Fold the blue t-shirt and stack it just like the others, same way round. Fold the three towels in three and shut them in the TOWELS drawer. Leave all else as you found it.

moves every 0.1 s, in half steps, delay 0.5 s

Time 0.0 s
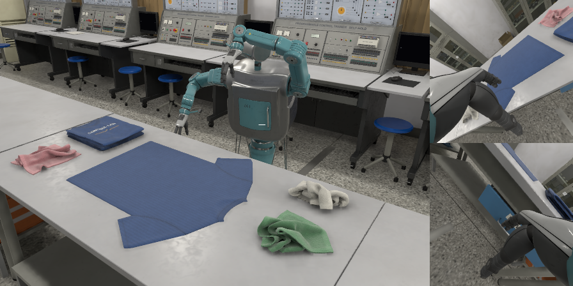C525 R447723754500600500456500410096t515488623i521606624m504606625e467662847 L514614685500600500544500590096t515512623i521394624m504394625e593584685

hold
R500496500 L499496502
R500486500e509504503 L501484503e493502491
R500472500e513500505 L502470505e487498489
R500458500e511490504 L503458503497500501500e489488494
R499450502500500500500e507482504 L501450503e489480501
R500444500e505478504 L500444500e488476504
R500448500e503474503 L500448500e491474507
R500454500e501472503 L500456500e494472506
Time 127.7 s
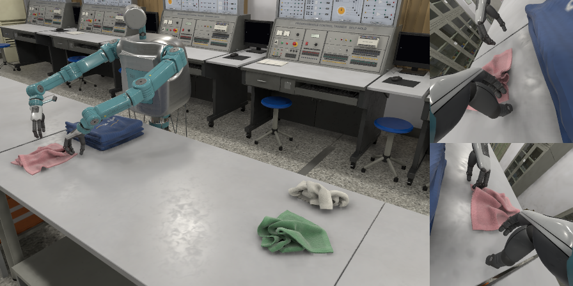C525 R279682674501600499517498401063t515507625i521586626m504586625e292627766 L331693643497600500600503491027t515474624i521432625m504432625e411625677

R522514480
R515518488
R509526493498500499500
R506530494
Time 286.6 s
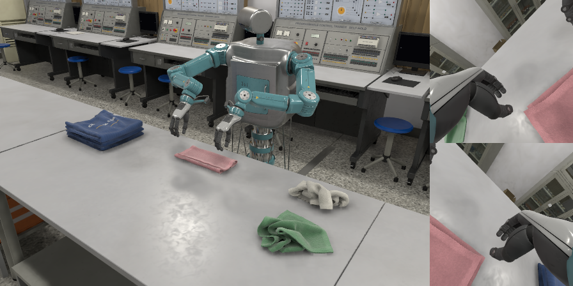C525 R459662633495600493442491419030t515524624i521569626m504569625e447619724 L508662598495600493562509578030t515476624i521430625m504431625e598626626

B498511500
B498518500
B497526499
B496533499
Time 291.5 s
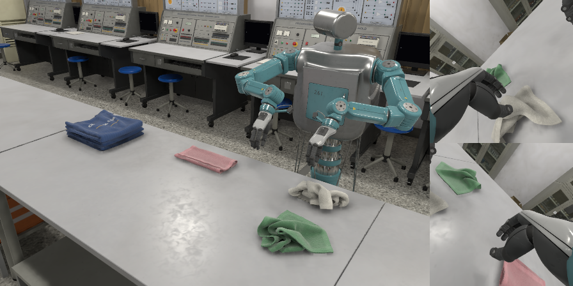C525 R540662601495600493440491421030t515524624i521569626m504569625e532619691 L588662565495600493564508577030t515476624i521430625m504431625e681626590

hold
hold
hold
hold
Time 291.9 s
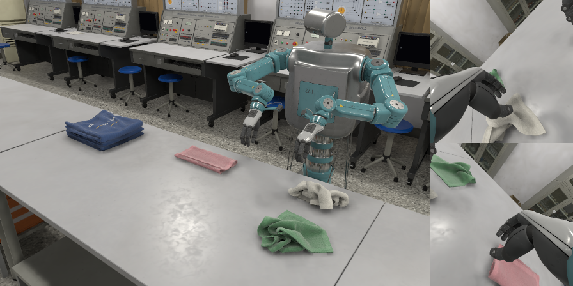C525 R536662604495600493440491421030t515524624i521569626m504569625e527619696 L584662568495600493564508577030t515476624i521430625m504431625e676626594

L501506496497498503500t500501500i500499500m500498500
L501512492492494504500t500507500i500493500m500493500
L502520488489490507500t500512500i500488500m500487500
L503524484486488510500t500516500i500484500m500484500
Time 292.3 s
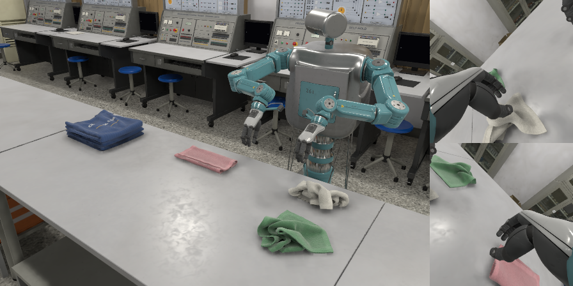C525 R537662604495600493440491421030t515524624i521569626m504569625e527619695 L585662567495600493564509577030t515476624i521430625m504431625e676626594

L506530483483486511500
L505534485481482512500
L505540491478482516500
L505542498475482517500
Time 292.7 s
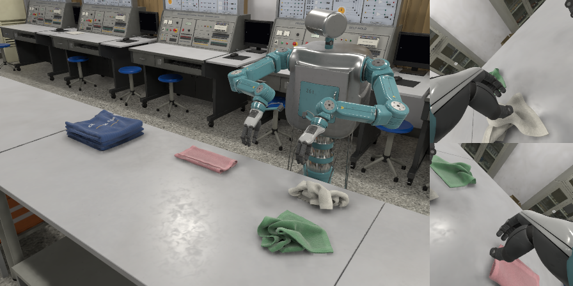C525 R537662604495600493440491421030t515524624i521569626m504569625e527619695 L585665565491599487559516579047t515484624i521422625m504422625e677628595

L506540502474484514500
L505536504473488512500
L504530506475490510500
L504526508480492510500e497524516
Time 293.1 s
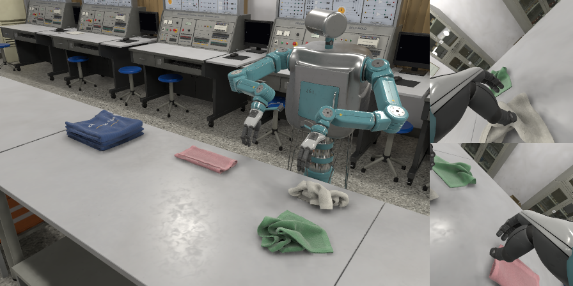C525 R537662604495600493440491421030t515524624i521569626m504569625e527619695 L586671562485595474548530582065t515493624i521413625m504413625e679635597

L502520505485494507500
L502516505490496505500
L503508503495496502500
L502504501
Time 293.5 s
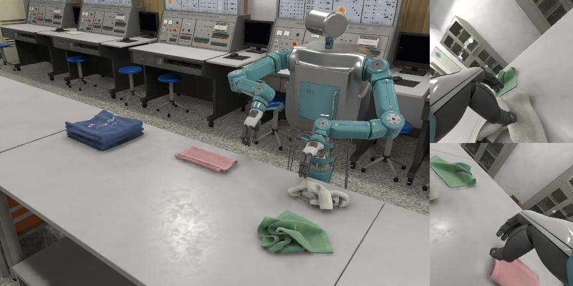C525 R537662604495600493440491421030t515524624i521569626m504569625e527619695 L587678562480587455537549579065t515493624i521413625m504413625e679643602

hold
hold
L498502499
L499506497
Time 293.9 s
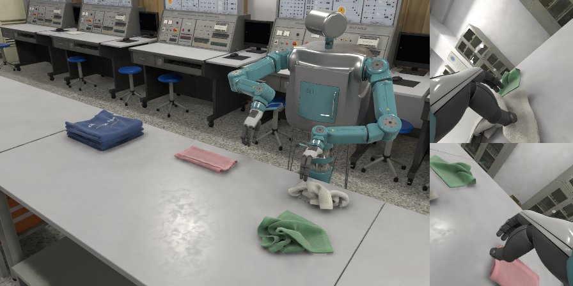C525 R537662604495600493440491421030t515524624i521569626m504569625e527619695 L587681563478582447532557576065t515493624i521413625m504413625e679646605

L497512497
L495516496
L495516496
L496514494
L498512495
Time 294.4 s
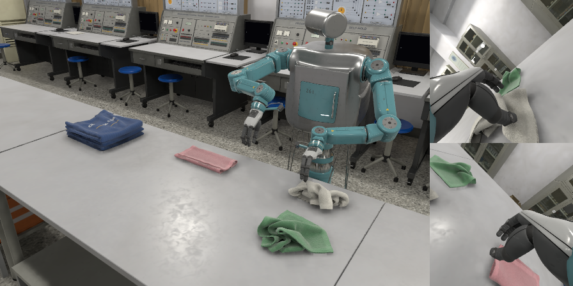C525 R537662604495600493440491421030t515524624i521569626m504569625e527619695 L587682563478582447531557576065t515493624i521413625m504413625e678647605

L497510497
L498504499500502500500
hold
hold
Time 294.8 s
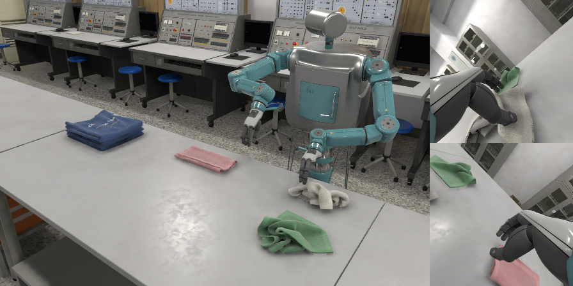C525 R537662604495600493440491421030t515524624i521569626m504569625e527619695 L586685562478582447531557576065t515493624i521413625m504413625e677648606

hold
L500502500
hold
L500504500
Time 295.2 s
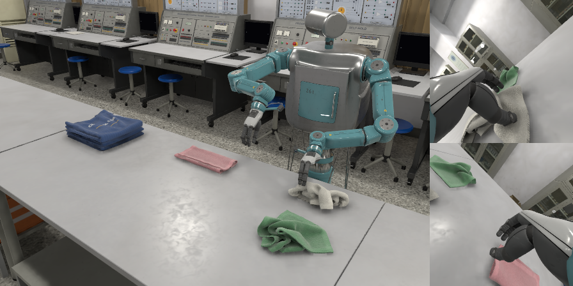C525 R537662604495600493440491421030t515524624i521569626m504569625e527619695 L586687561478582447532557576065t515493624i521413625m504413625e677648606

L500506500
L502506501
L503506503
L504508508
L505506510500502500500t500503500
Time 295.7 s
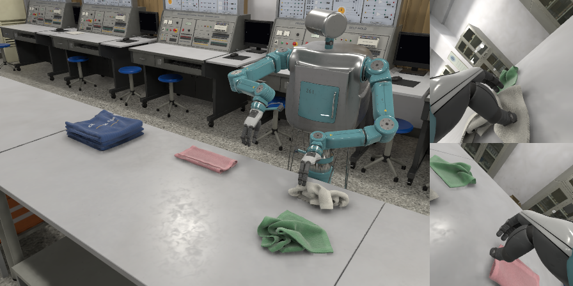C525 R537662604495600493440491421030t515524624i521569626m504569625e527619695 L586687561478582447532557576065t515493624i521413625m504413625e677648606

L507504511500504500500
L509504511500504500500t500506500
L510504514498506499500t500506500
L511504518498506499500t500507500
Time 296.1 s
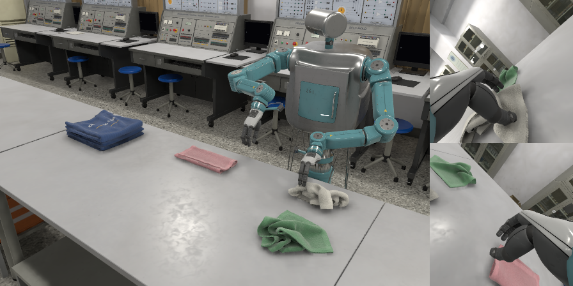C525 R537662604495600493440491421030t515524624i521569626m504569625e527619695 L586688562478582447532557576063t515491624i521413625m504413625e677649606

L512506521500506500500t500507500
L514506522500506500500t500507500
L516506522501508498500t500508499
L516506522501508498500t500509499
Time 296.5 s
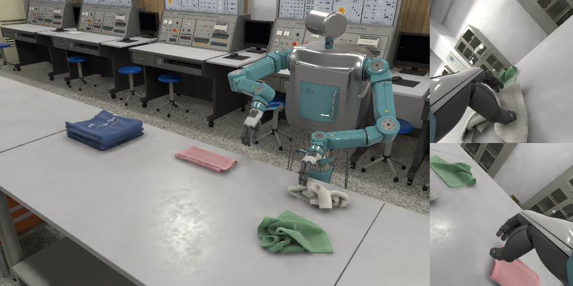C525 R537662604495600493440491421030t515524624i521569626m504569625e527619695 L587688565476582448534558574062t515490624i521413625m504413625e680649606

L514506522500506500500
L514506522500506500500t499509500
L512506521500506500500
L511508518500506500500
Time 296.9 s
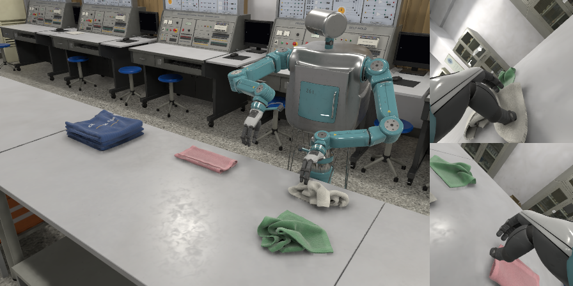C525 R537662604495600493440491421030t515524624i521569626m504569625e527619695 L590688569474582449538558573063t516491625i521413625m504413625e684649606

L511508517500506500500t500509499
L510508514
L508506513501504498500
L507506511501504498500
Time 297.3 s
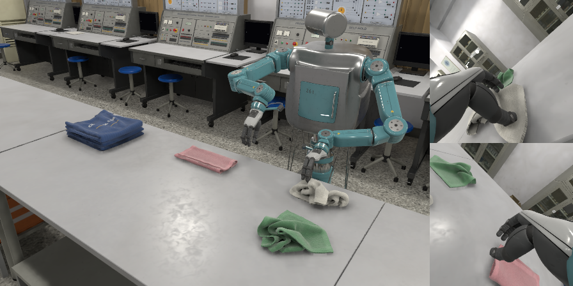C525 R537662604495600493440491421030t515524624i521569626m504569625e527619695 L592687573471582450540558571064t515493624i521413625m504413625e689649607

L506506508t499509499
hold
hold
hold
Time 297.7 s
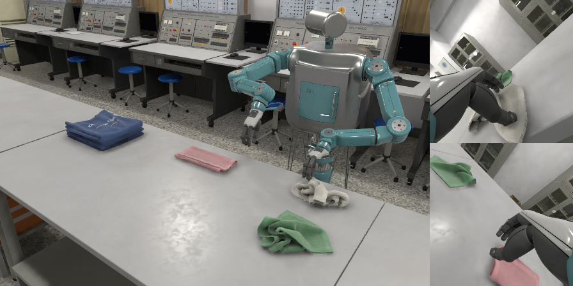C525 R537662604495600493440491421030t515524624i521569626m504569625e527619695 L594687576470582451543558570065t515493624i521413625m504413625e691649607

hold
hold
L502506505
L506506508t500508500
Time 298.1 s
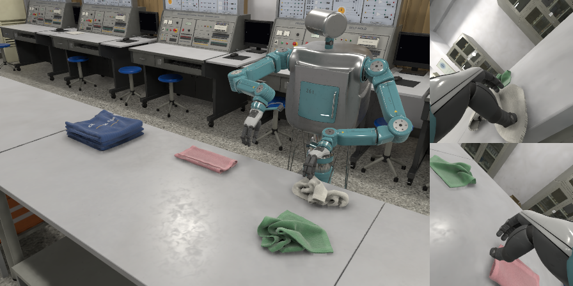C525 R537662604495600493440491421030t515524624i521569626m504569625e527619695 L595687577469582452544557569066t515494624i521413625m504413625e692649607

L506506508
L506506508
L506506508t501507499
L506506508t501506499
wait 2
Lt500505499
